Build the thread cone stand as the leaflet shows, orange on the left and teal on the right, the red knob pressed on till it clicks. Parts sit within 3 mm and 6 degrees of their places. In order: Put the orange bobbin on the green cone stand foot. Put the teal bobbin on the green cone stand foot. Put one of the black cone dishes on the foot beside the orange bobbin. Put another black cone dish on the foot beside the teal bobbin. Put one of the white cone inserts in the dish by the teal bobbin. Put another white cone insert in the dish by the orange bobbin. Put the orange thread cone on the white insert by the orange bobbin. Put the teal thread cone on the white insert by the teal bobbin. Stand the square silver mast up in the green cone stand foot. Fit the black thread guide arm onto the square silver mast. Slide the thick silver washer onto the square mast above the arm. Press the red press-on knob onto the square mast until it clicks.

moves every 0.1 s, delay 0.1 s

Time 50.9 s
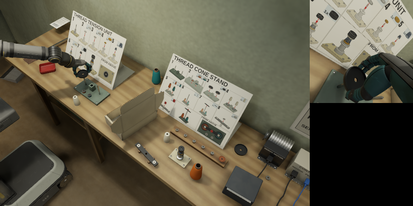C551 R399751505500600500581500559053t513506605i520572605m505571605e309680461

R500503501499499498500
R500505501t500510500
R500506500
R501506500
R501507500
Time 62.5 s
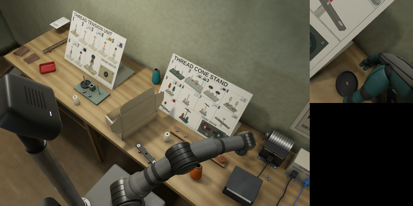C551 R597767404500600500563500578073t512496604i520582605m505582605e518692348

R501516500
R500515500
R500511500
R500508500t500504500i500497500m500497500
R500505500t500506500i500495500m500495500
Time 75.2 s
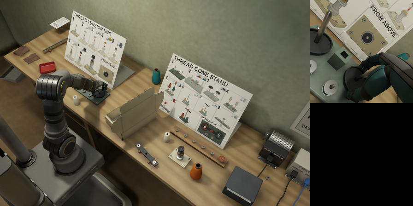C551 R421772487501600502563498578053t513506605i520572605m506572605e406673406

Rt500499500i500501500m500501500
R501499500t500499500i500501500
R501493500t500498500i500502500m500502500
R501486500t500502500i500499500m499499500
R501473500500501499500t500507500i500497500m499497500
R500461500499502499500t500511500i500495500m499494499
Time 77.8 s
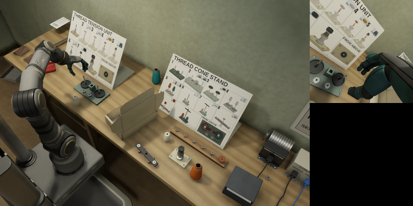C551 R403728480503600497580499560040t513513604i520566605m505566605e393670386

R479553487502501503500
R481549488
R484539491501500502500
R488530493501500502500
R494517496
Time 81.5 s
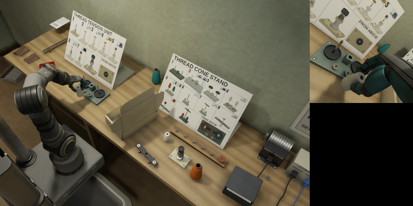C551 R400750477500600500581500559021t513522604i520555605m505556605e394670389

R545475521
R541488519
R534499517
R523506511
R513508506
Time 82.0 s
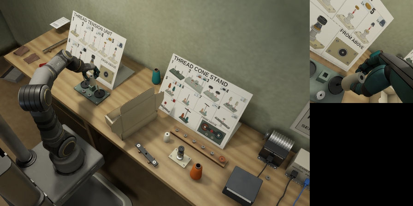C551 R417740486500600500581500559021t513522604i520555605m505556605e397670393

R505505502
hold
hold
R501500500
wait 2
R501501500
R500502500
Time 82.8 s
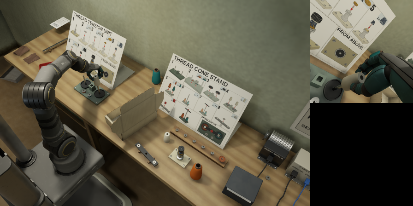C551 R420743487500600500581500559021t513522604i520555605m505556605e399670395

R500503500
R500503500
R501504500
R501505500
R501506500
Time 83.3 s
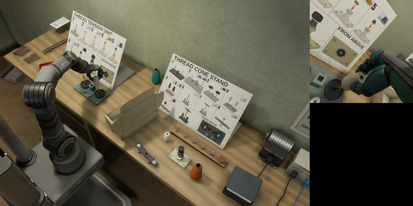C551 R420744487500600500581500559021t513522604i520555605m505556605e399670396

R501507500
R500510499
R500512499
R501516500
R501519500
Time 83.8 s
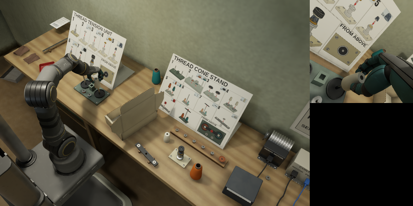C551 R420748487500600500581500559021t513522604i520555605m505556605e400670397

R501521500
R501521500
R501520500
R501519500
R501515500501500500500
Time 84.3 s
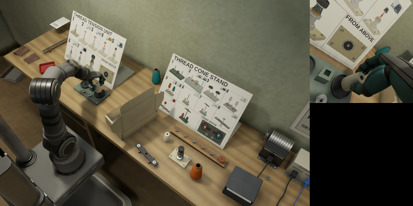C551 R420757487500600500581500559021t513522604i520555605m505556605e402671401

R500513500
R501510499
R501508500
R501504500
hold
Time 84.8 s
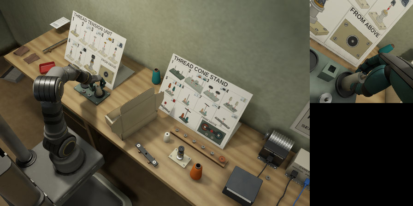C551 R420762487500600501581499559021t513521604i520555605m505555605e404672404

hold
R501500500t500508498i500496499m500496499
R501499500t500503500i500499500m500499500
Rt500499500i500501500m500501500
R501499500t500499500i500501500m500501500
R501494500t500498500i500502500m500502500
R502488499t500498500i500503500m500503500
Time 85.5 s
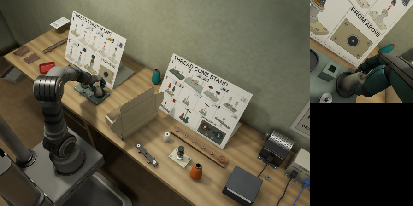C551 R420762487500600501581499559024t513520604i520556605m505557605e404672404

R505478496500501500500t500495500i500507500m500506500
R511471491t500499500i500503500m500502500
R519465484499502500500t500495500i500506500m500506500
R527462478499502500500
R533461472499503500500i500504500
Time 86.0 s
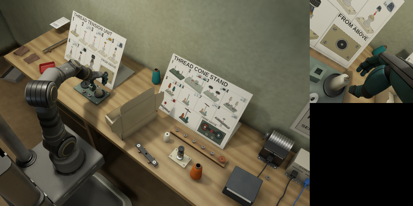C551 R424751484500600500582500557035t513515605i520563606m505563605e400670397

R538461469499504500500
R541462467499504500500
R541462467499504500500
R541462466499504500500
R541462466499504500500
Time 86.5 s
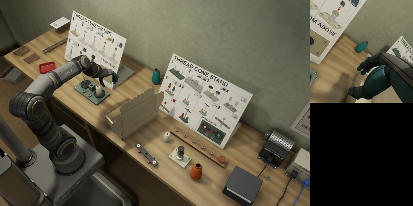C551 R441734470500600500585500553040t513513604i520566606m505566605e392670384

R541463466498504500500
R541462467498503500500
R541462467498504500500
R541462467499504500500
R541463467499504500500
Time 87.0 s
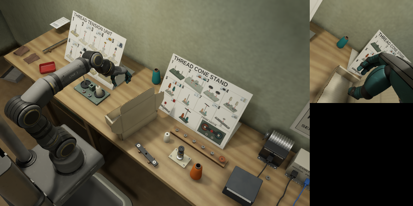C551 R459717455500600498588501548040t513513604i520566606m505566605e390671379

R541463467499504500500
R542467467499504500500
R542474467499503500500
R543487467499503500500
R543499467499502500500
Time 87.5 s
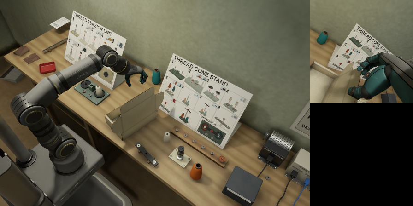C551 R477703441499600497590502543040t513513604i520566606m505566605e394670381

R544514467498502500500
R545524467
R545531467498501501500
R545533467499501501500
R543534468499501501500
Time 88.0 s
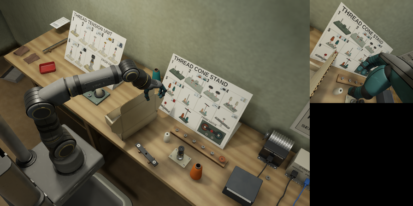C551 R497711426497600495591505541040t513513604i520566606m505566605e402670386

R541536470
R534540475500502500500
R525545481
R513551491501502498500
R503556498502502498500
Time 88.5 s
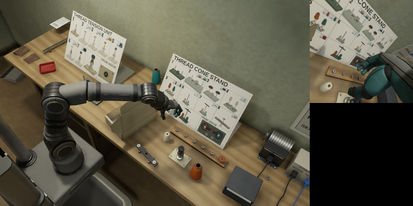C551 R512728415496600495592506539040t512513604i520566606m505566605e413671393

R496556504503503497500
R494553505503503498500
R494544505503502498500
R495534504502502499500
R497519502
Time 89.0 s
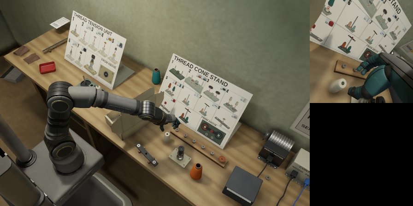C551 R511751416499600499593501536040t512513604i520566606m505566605e417672395

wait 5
R500500501
hold
hold
hold
R501505501
R501510501
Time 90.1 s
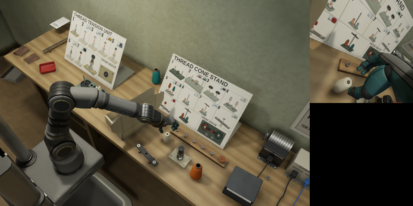C551 R510755417500600499594501535040t512513604i520566606m505566605e418673396

R501518501501499500500
R500522500
R500523500
R500521501
R500516501
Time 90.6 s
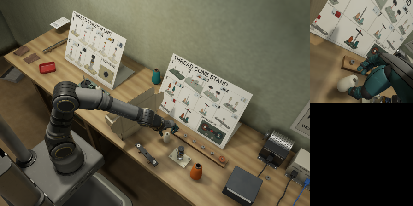C551 R510762417500600500593500536040t512513604i520566606m505566605e421674396

R500511500t500504500i500497500m500497500
R501506500t500506500i500494500m500495500
Rt500506500m500495500
Rt500505500i500494500m500495500
Rt500504500i500494500m500495500
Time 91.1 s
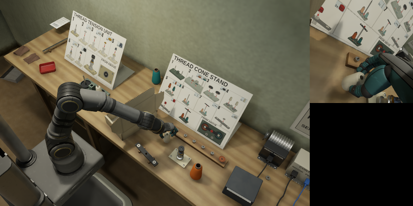C551 R510767417500600500593500536031t513518605i520561606m505562605e424675397

Rt500504500i500494500m500495500
Rt500504500i500494500m500495500
Rt500499500i500499500m500494500
Rt500503499i499497499m500499499
Rt501508498i499496498m500498498
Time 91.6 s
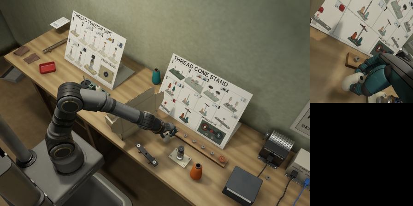C551 R511767417500600500593500536023t513520605i521555606m505555606e424675397

Rt501511498i499496499
R500495500
R500489500m500497499
R501478499t500508498i499494498
R501469497m500496499
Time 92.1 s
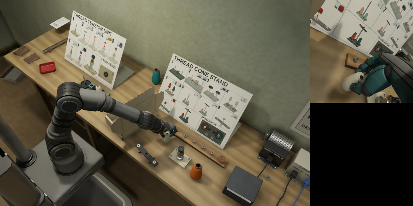C551 R510766417500600500593500536022t513522605i520556606m505556605e423675397

R501457494
R501449491t501509498
R501442489
R502439488500500501500t501510498
R502438489t501511498m500496499
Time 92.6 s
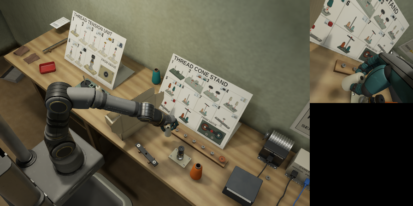C551 R511747414500600500593500536021t512521604i520555605m505555605e415672394

R501438491t501512497i499494499
R497441498500499502500
R494444506500498502500t501511497m500495498
R489450519500496503500
R484454530500495504500
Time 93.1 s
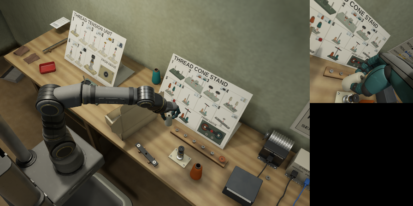C551 R510720412498600501593502537021t513522604i520555606m505556605e410671390

R480458539499494505500
R478461543499493505500
R477463545499492505500
R475465545500493504500
R472473544500493504500
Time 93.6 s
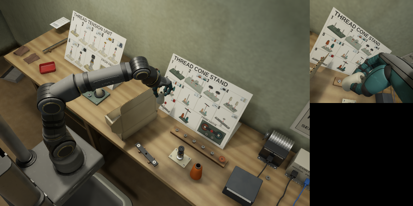C551 R501701428492600499589508545021t513522604i520555606m505556605e410671392

R468483542500495503500
R463497540500496502500
R458508538500497500500
R454517536500497499500
R452522534
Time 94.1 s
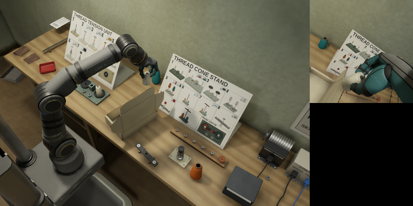C551 R486695446488599498585511552021t513522604i520555606m505556605e407670392

R452524534501499499500
R452525534501499498500
R452525534
R451525534501498498500
R452525534
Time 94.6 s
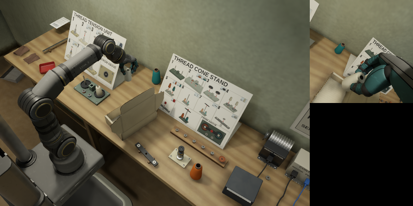C551 R464705461492600498584508554021t513522604i520555606m505556605e398670386

R451525534500498499500
R452525534500499499500
R452525534500498498500
R452524534
R452525533501498499500
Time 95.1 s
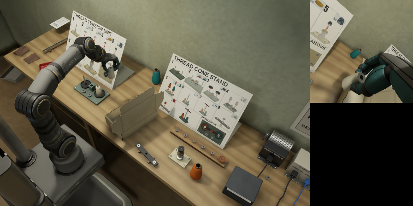C551 R442717476494600498583506556021t513522604i520555606m505556605e397670386

R452525534501499499500
R452525534501499498500
R451524534501499498500
R451524533
R453525532501498499500
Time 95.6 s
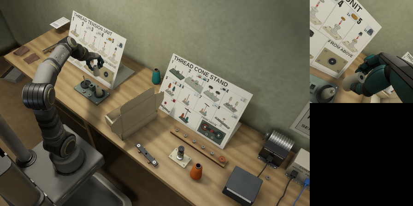C551 R420728491498600499582503557021t513522604i520555606m505556605e399670396

R457525531
R463524526501499499500
R471522520501499499500
R482518512
R491513506
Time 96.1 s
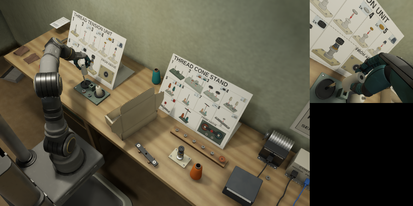C551 R401739503499600499581501558021t513522604i520555606m505556605e402674411

R497507502
hold
hold
hold
R502499500
hold
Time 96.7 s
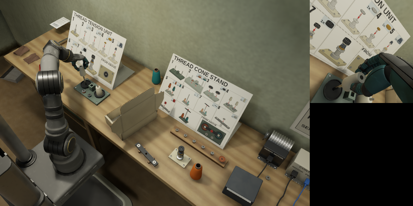C551 R399742505500600500581500559021t513522604i520555606m505556605e401675414

R501500500501500500500
R501502500502500501500
R500502500503500501500
R501503499503500502500
R501503499
R501504499
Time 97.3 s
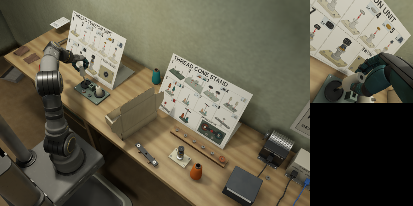C551 R398743505498600503581499559021t513522604i520555606m505556605e401675413

R501506500501500500500
R501507500
R501508500
R501510500
R501514499
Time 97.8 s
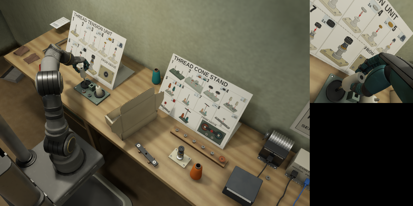C551 R398746505498600504581499559021t513522604i520555606m505555605e401675414

R501518500
R501520500
R501521500
R501520499
R501519499
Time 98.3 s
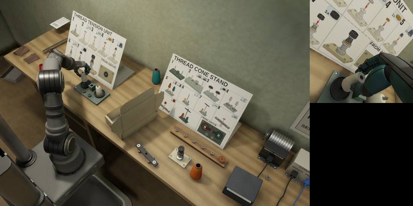C551 R398755505498600504581499559021t513522604i520555606m505555605e402676416

R501517500
R501514500
R501511500
R501509499
R501506500
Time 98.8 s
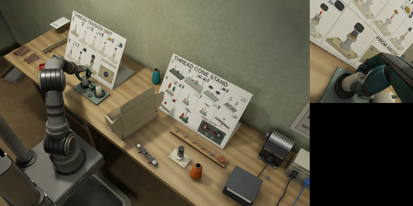C551 R398761505498600504581499559021t513522604i520555606m505555605e402678419

hold
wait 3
Rt500508498i500495498m500497499
R501499500t500503500i500498500m500499500
Rt500499500i500501500m500501500
R501498499t500499500i499502500m500501500
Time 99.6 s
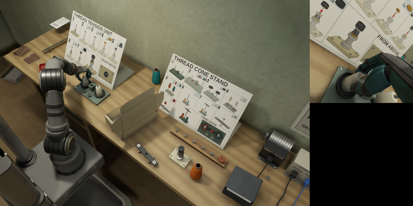C551 R398763505498600504581499559022t512521604i521555606m505556605e402678420

R501494499t500498500i499502500m500502500
R502488498t500498500i500503500m500503500
R507479495t500495500i500507500m500506500
R513473491t500499500i500503500m500502500
R523468484499501501500t500494500i500507500m500506500
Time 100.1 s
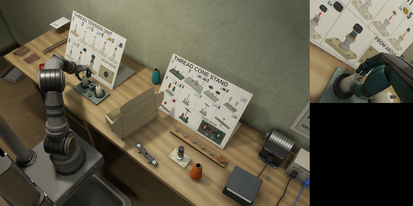C551 R399759504498600504581499559029t512518605i520560606m505560605e402677418

R531467479t500490500i500510500m500510500
R539467473499502501500m500510500
R544469470
R547469468499502500500
R548469468
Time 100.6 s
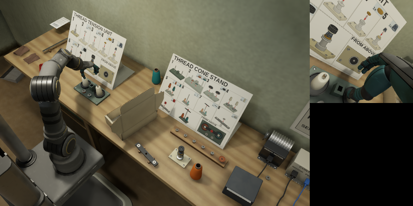C551 R412745495497600504582500558051t512507605i520571606m506571605e401671402

R548469468499502500500
R547470467
R547470467499502501500
R547470467
R548469468498501501500
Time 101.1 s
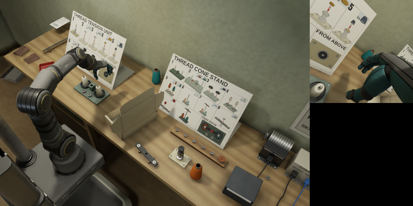C551 R433732481497600503583501556052t512507605i520571606m506571605e397670387

R548470468498501500500
R548470468498502500500
R548470468499502500500
R548470468499502500500
R548471468499502500500
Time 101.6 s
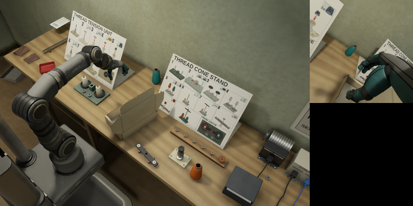C551 R454718467496600502584503554052t512507605i520571606m506571605e396670382

R548473467499505500500
R549476467499507499500
R551479466500510498500
R551482466500513497500
R550487464500514496500
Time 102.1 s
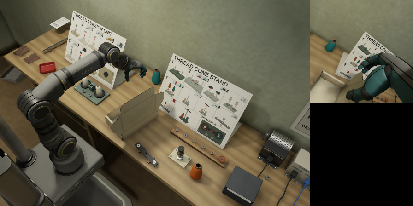C551 R476706452496600501588503547052t512507605i520571606m506571605e399670385

R548492463500514496500
R545501461500511497500
R541509459499509498500
R537518456499507499500
R534525454499506499500
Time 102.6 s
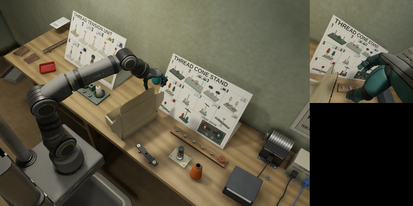C551 R497704436501600502595499530052t512507605i520571606m506572605e404670389

R532529453500505500500
R531530453500504500500
R532530452500504500500
R532530452499504500500
R532530452499504500500
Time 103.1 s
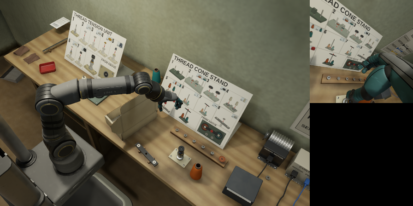C551 R512716415501600501597499523052t512507605i520571606m506572605e410671391

R531529453499504500500
R531529453500504500500
R531530453500504500500
R532530453500504500500
R531530453499504500500
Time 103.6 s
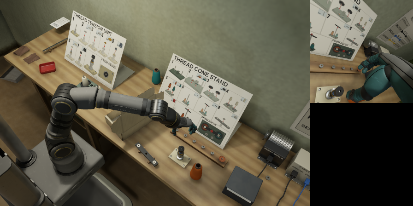C551 R526729394500600501599500517052t512507605i520571606m506572605e423674394

R529528456499504500500
R527526459499504500500
R522521467
R517516475500502499500
R509509486
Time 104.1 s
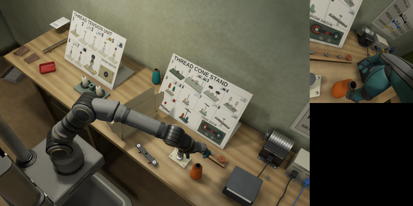C551 R539742375499600500599501511052t512507605i520571606m506572605e439683391

R504504494
hold
hold
R500503501
R500508501
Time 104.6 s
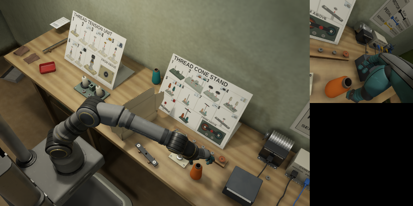C551 R541744371500600500599500510052t512507605i520571606m506572605e442685389

R500515501
R500520502
R500523502
R500523501
R500520501
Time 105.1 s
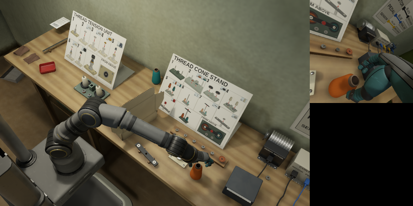C551 R541752372500600500599500511052t512507605i520571606m506572605e443686389

R500516501
R500512501
R500508500t501503500i500499500m500497500
R500504500t501505500i500497500m500495500
R500502501m500495500
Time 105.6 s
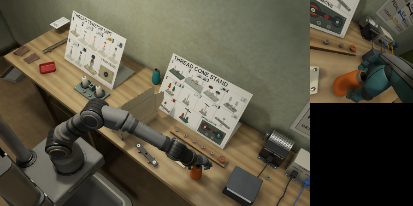C551 R541758372500600500599500510050t513508605i520571606m505570605e444687389

Rt500504500i500497500m500495500
Rt500504500i500496500m500495500
Rt500504500i500495500m500495500
Rt500504500i500494500m500495500
Rt500504500i500494500m500499500
